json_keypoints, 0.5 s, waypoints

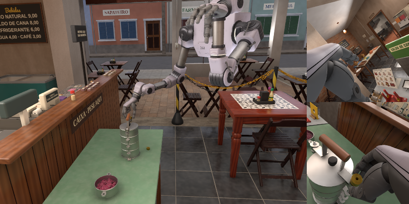R 447 -380 1024, 9 25 -96, 93 -38 -1, 26, tips 14 26 124, 22 67 125, 5 67 125, -12 43 56, -28 40 51. L 566 291 1588, 57 5 -82, -82 -2 -57, 96, tips 15 12 123, 26 -105 124, 5 -106 125, -16 -106 122, -40 -102 103. Base. Camera 1230 825 1601, -60 -73 -31, -77 64 -3
{"right": {"points": [436.0, -410.2, 1139.3, 425.6, -371.5, 1023.9, 467.9, -388.7, 1023.3], "thumb": [14.4, 26.1, 124.3], "index": [22.3, 67.0, 125.0], "middle": [5.0, 66.6, 125.3], "ring": [-11.8, 43.3, 55.9], "little": [-27.8, 40.5, 50.8]}, "left": {"points": [497.7, 285.4, 1686.8, 517.8, 289.9, 1555.1, 613.4, 291.8, 1620.8], "thumb": [15.0, 12.0, 123.1], "index": [25.9, -105.4, 124.4], "middle": [5.0, -106.2, 125.3], "ring": [-16.1, -106.4, 121.7], "little": [-39.7, -102.0, 103.2]}, "base": [0.0, 0.0, 0.000]}

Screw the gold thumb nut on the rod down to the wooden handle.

{"right": {"points": [455.1, -412.8, 1141.3, 425.3, -384.7, 1026.2, 470.2, -375.8, 1025.9], "thumb": [14.3, 25.8, 124.3], "index": [22.1, 66.9, 125.5], "middle": [5.0, 66.8, 125.3], "ring": [-11.7, 40.4, 62.1], "little": [-27.6, 38.7, 56.3]}, "left": {"points": [497.8, 285.2, 1687.2, 517.8, 289.9, 1555.5, 613.4, 291.7, 1621.2]}, "base": [-0.1, 0.0, 0.000]}
